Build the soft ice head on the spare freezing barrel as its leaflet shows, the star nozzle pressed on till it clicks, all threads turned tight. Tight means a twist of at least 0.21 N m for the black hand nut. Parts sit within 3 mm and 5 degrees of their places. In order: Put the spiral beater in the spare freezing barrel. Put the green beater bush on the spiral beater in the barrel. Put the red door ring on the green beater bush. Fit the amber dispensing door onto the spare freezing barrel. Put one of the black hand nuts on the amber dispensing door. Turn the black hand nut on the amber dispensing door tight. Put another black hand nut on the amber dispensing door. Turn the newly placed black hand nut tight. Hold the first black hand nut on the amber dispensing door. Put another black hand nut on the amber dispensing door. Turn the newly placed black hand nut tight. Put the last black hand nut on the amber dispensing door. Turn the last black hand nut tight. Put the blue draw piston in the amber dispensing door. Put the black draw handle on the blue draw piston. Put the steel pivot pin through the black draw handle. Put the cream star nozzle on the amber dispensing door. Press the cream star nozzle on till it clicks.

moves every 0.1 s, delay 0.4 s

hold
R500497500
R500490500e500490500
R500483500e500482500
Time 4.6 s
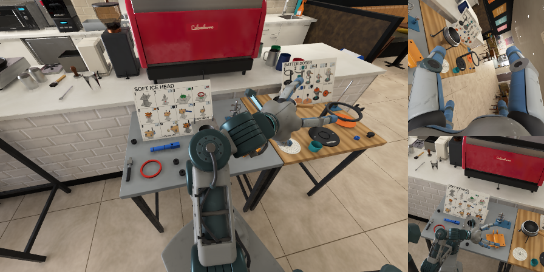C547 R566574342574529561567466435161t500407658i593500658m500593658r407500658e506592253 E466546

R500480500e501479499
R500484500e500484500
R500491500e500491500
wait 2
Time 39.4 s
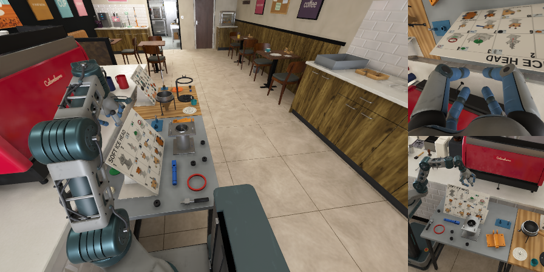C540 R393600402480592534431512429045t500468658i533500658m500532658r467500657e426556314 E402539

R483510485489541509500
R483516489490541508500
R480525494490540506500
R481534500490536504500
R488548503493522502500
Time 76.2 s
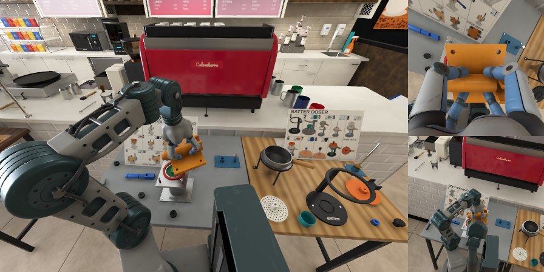C540 R477608360509598516587500450052t500465656i535500656m500535656r465500656e435553288 E402539

hold
hold
hold
hold
R500499500
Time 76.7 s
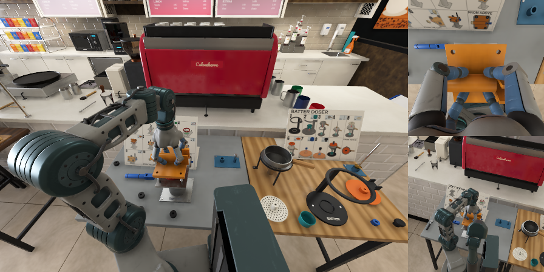C540 R466620361500600500566500425052t500465656i535500656m500535656r465500656e438551295 E402539

R500500500
hold
hold
hold
R500502499
R500506498499500500500
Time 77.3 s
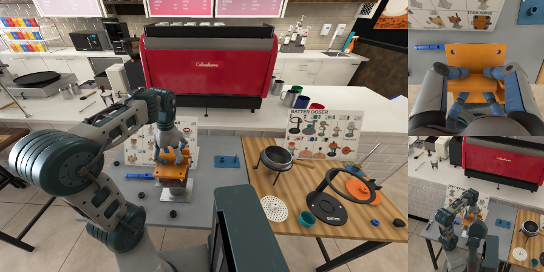C540 R467621362500600500566500425052t500465656i535500656m500535656r465500656e438551295 E402539

R500511498
R500513500
R500509500
hold
hold
hold
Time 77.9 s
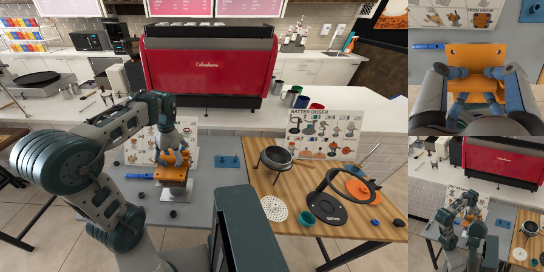C540 R467625361500600499566499425052t500465656i535500656m500535656r465500656e438551296 E402539

R500504500i463499481m499462479r539499479
R500509499
R500511499i463499481m499462479r539499479
R500509500i463499481m499462479r539499479
Ri463499480m499462479r539499478
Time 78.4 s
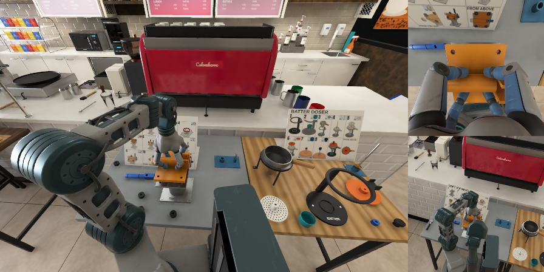C540 R467627361500600499566499425052t500465656i535500656m500535656r465500656e438551296 E402539

R500500500i463499481m499462479r539499479
Ri463499481m499462479r539499479
Ri463499481m499462479r539499479
R500500500t500518493i471499487m499470486r530499486
Rt500506498i490500497m500489497r511500497
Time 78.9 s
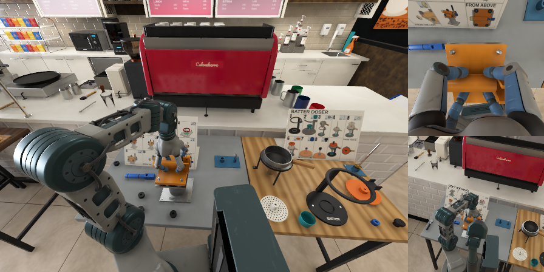C540 R467631361500600499566499425052t500465656i535500656m500535656r465500656e438551297 E402539

Rt500499500i501500500m500501500r499500500
Rt500497500i503500500m500503500r497500500
Rt500496500i504500500m500505500r495500500
Rt500491500i509500500m500509500r490500500
Rt500489502i511500501m500511501r489500501
Rt500493502i508500501m500507501r493500501
R500498500t500498501i503500501m500503501
R500489500r501500500e503500496
R500480500r501500500
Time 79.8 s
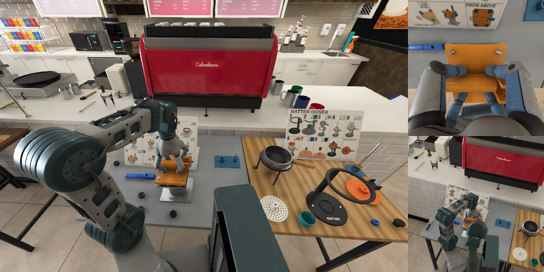C540 R467632361500600499566499425067t500457656i543500656m500543657r457500657e438551297 E402539

R500477500
R499479499
R500488500
R501496500
R500500500
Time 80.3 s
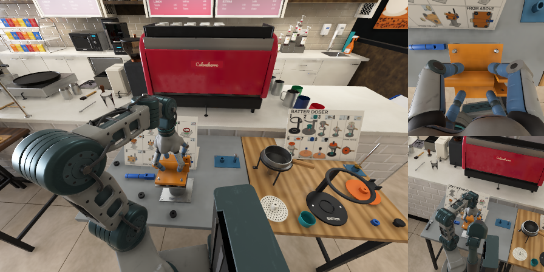C540 R467626361500600500566500425076t500453657i548500657m500548658r452500658e439551296 E402539

hold
R498499501501498500500t500506500i494500500m500494500r506500500
R492496506504490498500t500512500i488500500m500487500r512500500
R483492512508481496500t500512500i488500500r512500500
R474490517510472495500t500504500i496500500m500496500r504500500
R469490520510465495500t500508497i488500496m500487496r513500496
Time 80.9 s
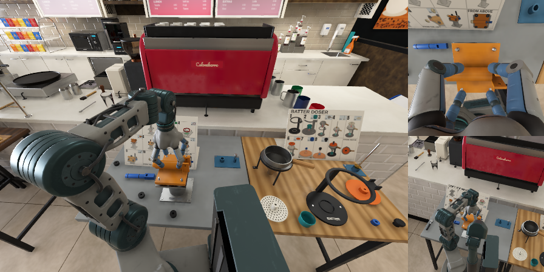C540 R467622361500600499566499425076t500453657i548500657m500548658r453500658e439551295 E402539

R466492522509461494500t500503500i496500500m500496500r504500500
R463494522508459493500t500510497i485500495m500484495r515500495
R462496520507458492500t500518493i473500488m500473487r527500487
R462498519507457492500t500503500i495500499m500495499r505500499
R462500518506457492500t500493503i510500504m500511504r490500504
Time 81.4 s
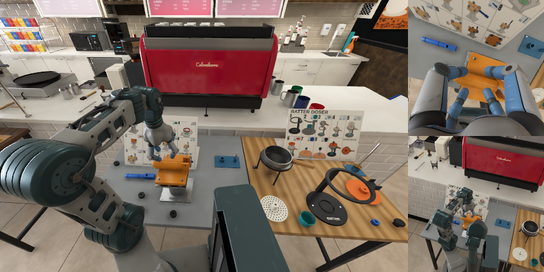C540 R457618369504599513590502456053t500464657i536500657m500536657r464500657e436552290 E402539

R462502516505457491500r482500508
R462504515504457491500
R461506514504457491500t500498501
R461508513504458490500
R461510511503458489500
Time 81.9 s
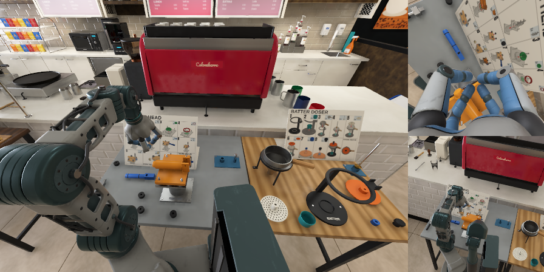C540 R437616380502596528594489531027t500474655i521500653m500520653r480500653e435551289 E402539

R461513510503458489500
R461515510503457490500
R460518509502457490500
R460520509502458489500
R460524508502458489500
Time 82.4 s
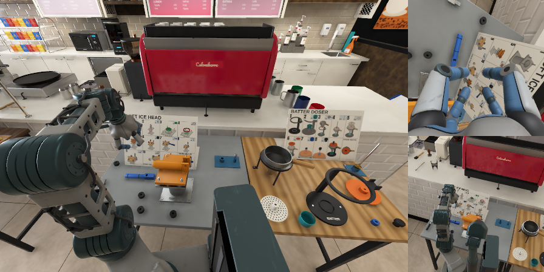C540 R416620387496594532541472587046t500467658i532500657m500533657r468500657e433551295 E402539

R460528507502458490500
R461534507501458490500
R462538507500459490500
R466540507500464491500
R472539506499470493500
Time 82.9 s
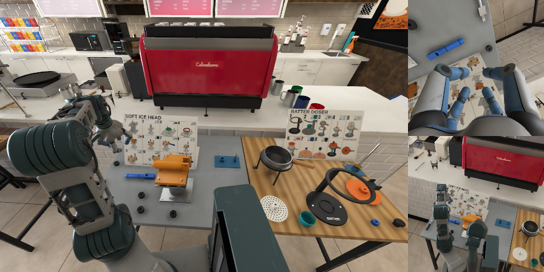C540 R394630392490595529462469587046t500467658i532500657m500533657r468500657e427553307 E402539

R481534506499479495500
R489528505499488497500
R495516503499495499500
R498505501500498500500
hold
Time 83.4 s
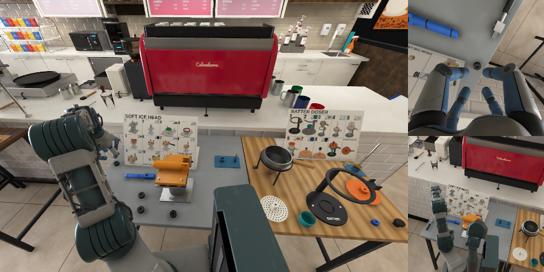C540 R376650395489597521411481541046t500467658i532500657m500533657r468500657e416561323 E402539

hold
R499510509493501496500
R498522517486501492500
R499532517486501492500
R500533509491500495500
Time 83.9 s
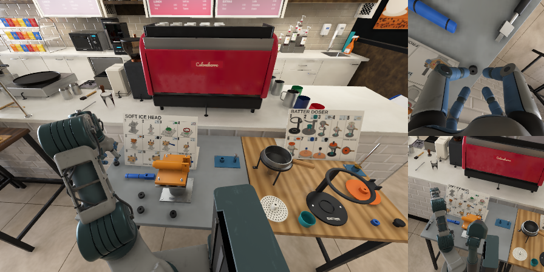C540 R372657397490598518406484530046t500467658i532500657m500533657r468500657e413565328 E402539

R500527503496500498500
R500521502
R501512501
hold
hold
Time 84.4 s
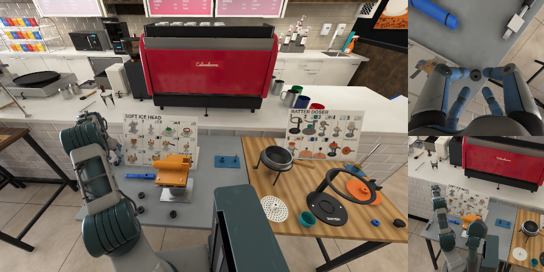C540 R372669402500600501405499532046t500467658i533500657m500533657r468500657e408581342 E402539

hold
Rt500506500i495500500m500495500r505500500
Rt500512500i489500500m500489500r511500500
Rt500512500m500489500r512500500
Ri489500500m500489500r511500500
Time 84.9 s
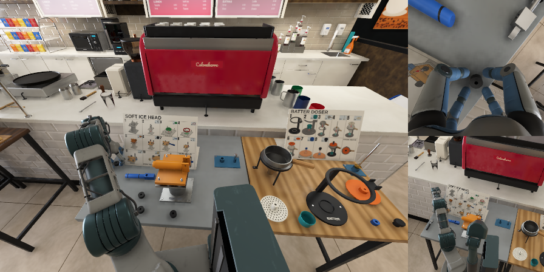C540 R372674402500600500405500533046t500467658i533500657m500533657r468500657e407584344 E402539

Rt500506500i496500500m500495500r505500500
Rt500506497i494500497m500493497r507500497
Rt500516491i477500487m500477486r523500486
Rt500525483i464500475m500463474r536500474
Rt500527482i461500472m500460471r539500471
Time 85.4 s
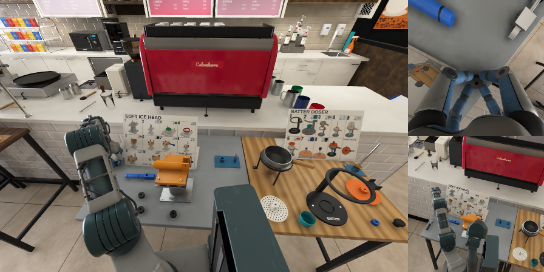C540 R372674402500600500405500533026t500479658i523500658m500523658r478500658e407584344 E402539

hold
Rt500526484
hold
Rm500460471
R500497500
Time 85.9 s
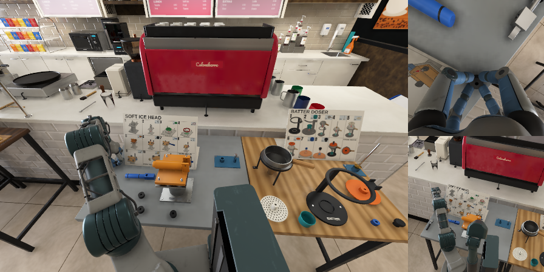C540 R372674402500600500405500533021t500481656i521500656m500521657r481500657e407584344 E402539

R502485499502500501500
R506470498504500502500
R513458496507501504500
R520452496509502505500
R527449495510503505500
R532447493509503504500
R536449492508503503500
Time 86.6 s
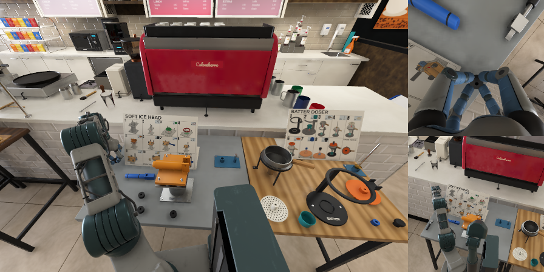C540 R374666402498600505406496533021t500481656i521500656m500521657r481500657e409579341 E402539

R540451492507503502500
R543454491506504501500
R545456490505504500500
R547460487504504499500
R549462485503505499500
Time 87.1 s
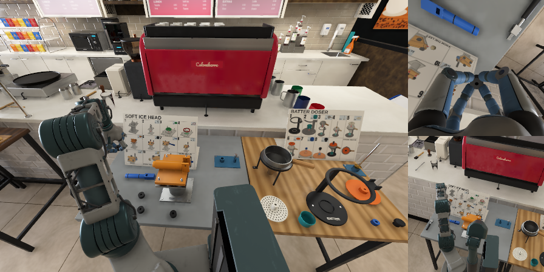C540 R390639399490597522408482536021t500481656i521500656m500521657r481500657e423559323 E402539

R551465483502505498500e521496471
R551468481501505498500
R552472478499506498500t500525485m500460470
R552474475498506497500
R552478472496507497500
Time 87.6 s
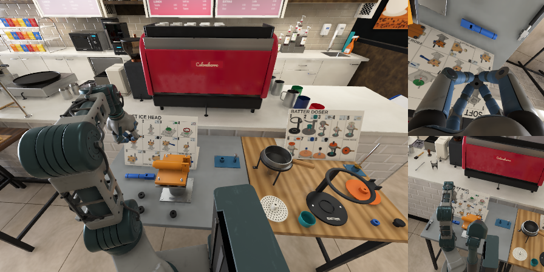C540 R414617393492594532411478541021t500481656i521500656m500521657r481500657e435552303 E402539

R552482469495508498500
R551487465494509498500
R550491462493510498500
R548498459491510499500
R546506458490509500500
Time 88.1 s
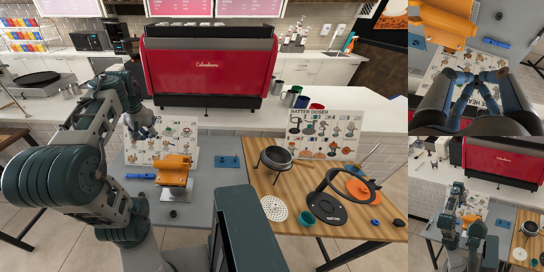C540 R444602377499595531417483552021t500481656i521500656m500521657r481500657e444553286 E402539

R542517458489508501500
R535526460488507502500
R526533469489506502500e487503501
R518535478490505503500e472497512
R509532486491503502500e479493515
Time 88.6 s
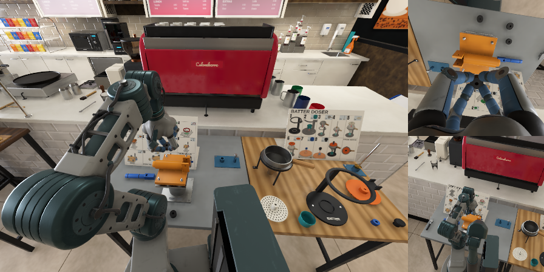C540 R466603358504598519425490566021t500481656i521500656m500521657r481500657e448557279 E402539

R507525492494502502500
R504514496497501501500
R502505499
hold
Rt500524486i462501472m501460470r538501472
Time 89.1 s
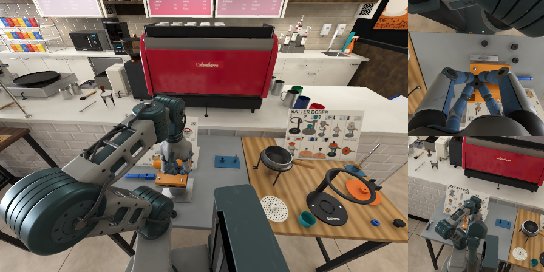C540 R477620345500600502431499573021t500481656i521500656m500521657r481500657e444558279 E402539

R500500500
R499503501
R499507502499500499500
R499511502
R500513501
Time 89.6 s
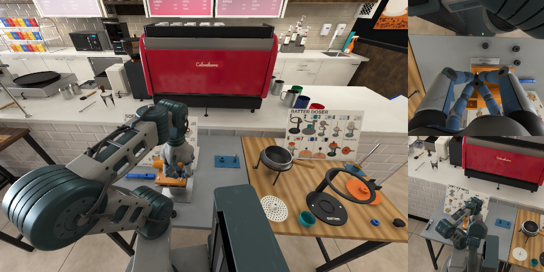C540 R477622344500600500432500573021t500481656i521500656m500521657r481500657e444558280 E402539

R500513499
R500512499501503500500
R500508500501519500500
R500507500500534500500t500526484i462500473m500461472
R500507500499527500500
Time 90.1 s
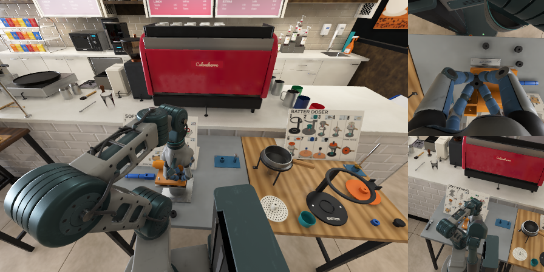C540 R477628345501600499432501573021t500481656i521500656m500521657r481500657e446557281 E402539

hold
hold
hold
R499507500500481501500
R499507500500465501500
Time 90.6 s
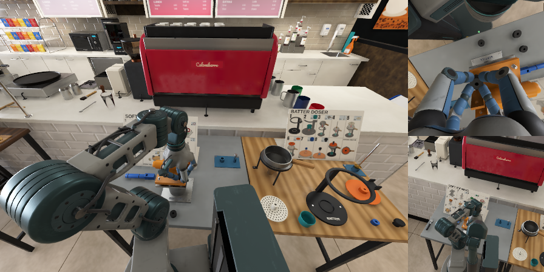C540 R477629345501600500460500592021t500482656i521500656m500521657r481500657e443557282 E402539

R500507500500472500500
hold
hold
hold
R500504500
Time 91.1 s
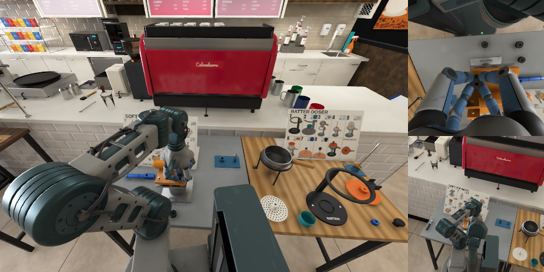C540 R477628345501600500435500576021t500482656i521500656m500521657r481500657e444557281 E402539

R500502500
R499501500
hold
R499502501
R500502502
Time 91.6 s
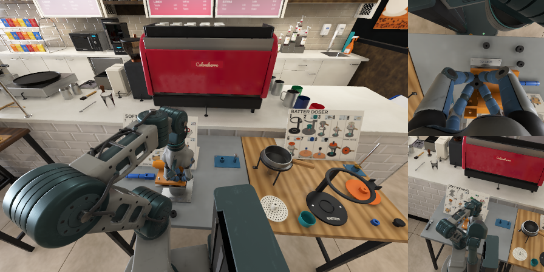C540 R477628345501600500432500573021t500481656i521500656m500521657r481500657e445557280 E402539

hold
R502502501
R502502500
R502502499
R501502498
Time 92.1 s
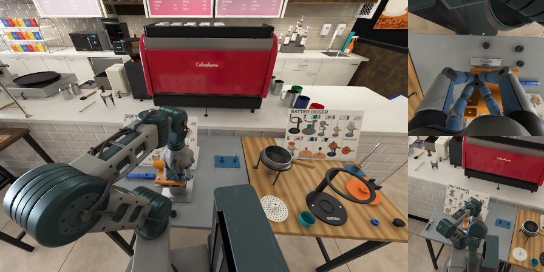C540 R477628346501600500432500573021t500481656i521500656m500521657r481500657e445557281 E402539

R501502497
R500502497
R499502498
R498500500
R497499500
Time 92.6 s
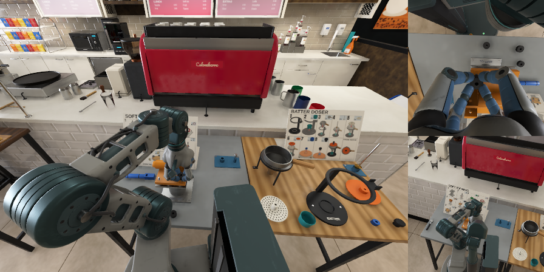C540 R477628345501600500432500573021t500482656i521500656m500521657r481500657e445557280 E402539

hold
R497500501
R498500502
R498500503
R499500503
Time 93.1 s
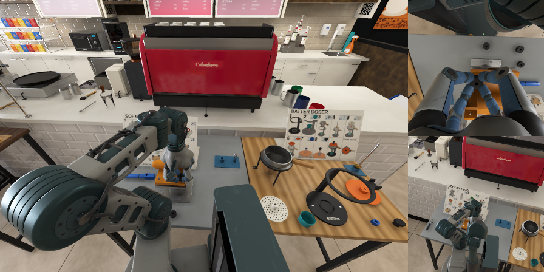C540 R477629344501600500432500573021t500481656i521500656m500521657r481500657e444558280 E402539

hold
R500500502
R500500501
hold
hold
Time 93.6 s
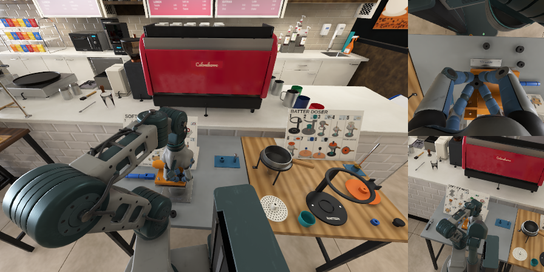C540 R477629345501600500432501573021t500481656i521500656m500521657r481500657e445557281 E402539

R499502501
R500505501
hold
hold
R499500501
hold
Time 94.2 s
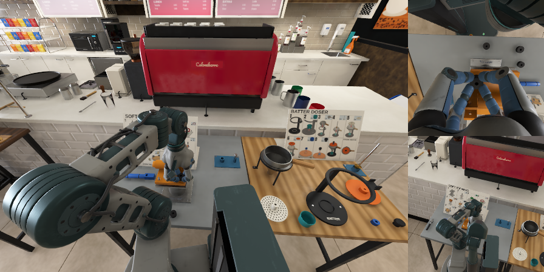C540 R477629345501600500432501573021t500481656i521500656m500521657r481500657e445557280 E402539

Rt500520488i470500481m500469480r530500480
Rt500507497i489500495m500489495r511500495
Rt500499500i501500500m500501500r499500500
Rt500497500i503500500m500504500r497500500
Rt500496500i504500500m500505500r495500500
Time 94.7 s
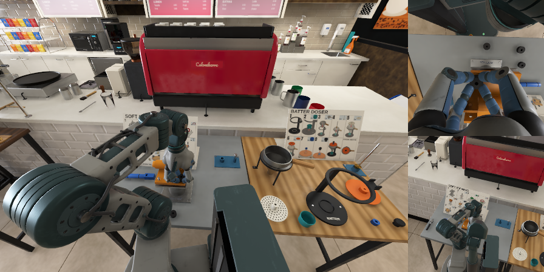C540 R477630345501600500432500573021t500481656i521500656m500521657r481500657e445557281 E402539

hold
Rt500499499m500502500
Ri500500499
R500499500i499500500
R500495500
R500490500
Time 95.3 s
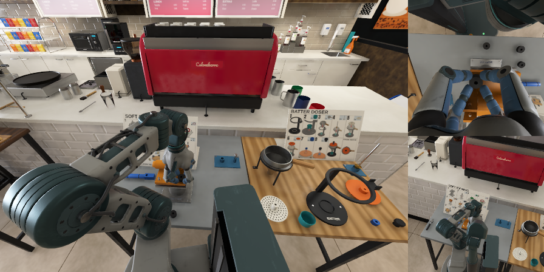C540 R477630345501600500432500573031t500476657i525500656m500526657r476500657e445557280 E402539

R500488500
R500489500t500498501i501500500r499500500
R500494500t500497501i502500500m500501500r498500500
R500498500
Rt500498501i502500501m500501501
Ri502500501
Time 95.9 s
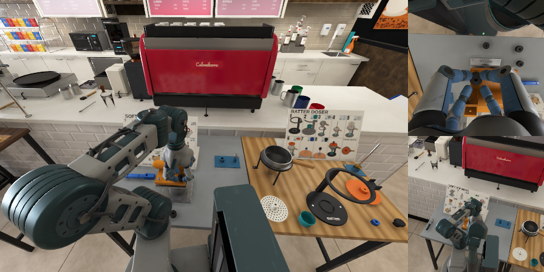C540 R477627345501600500432500573032t500476656i525500656m500526657r475500657e445558280 E402539

Rt500505501i496500501m500495501r505500501
Rt500512500i489500500m500488500r511500500
Rt500512500i488500500m500487500r511500500
Rt500509500i488500500m500489500r511500500
R500500500500497500500t500508496i489500495m500489494r511500495
R500500500500484500500t500504500i496500500m500496500r504500500
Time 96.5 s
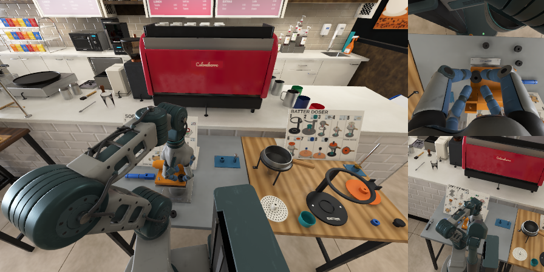C540 R477625345501600500432500573032t500475658i526500658m500526658r475500658e445558280 E402539

R500500500500472500500t500508496i489500494m500488494r511500494
R500500500500479500500t500510495i486500492m500485492r514500492
R500500500499492500500t500501500i499500500m500499500r500500501
Rt500501500i498500500m500498499r501500500
R500499500500500500500t500498501i501500501m500501501r498500501
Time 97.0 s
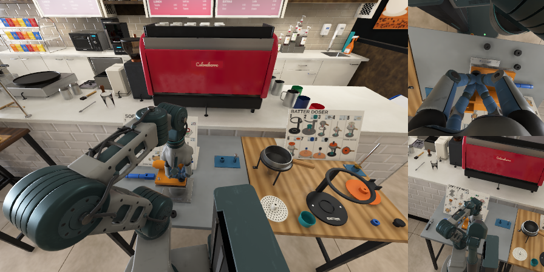C540 R477625345501600500421500562005t500488657i512500656m500512656r487500656e446558280 E402539

Rt500502499i497500498m500496498r503500498
R500500500t500500501i500500501m500500501r500500501
hold
Ri500500501
Rr501500500
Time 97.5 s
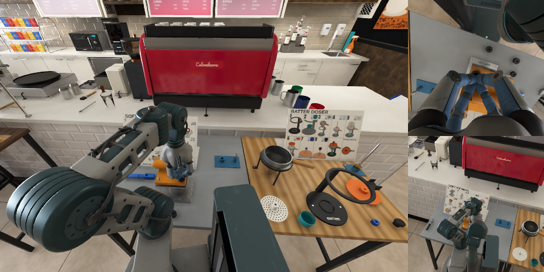C540 R477625345501600500414501551005t500488657i512500657m500512657r487500657e447558279 E402539

hold
R500501500
R500505500
R500509500500503500500
R500507500500522500500
R500506500500541500500t500500499m500500499
R500506500500551500500
R500506500500553500500i499500499
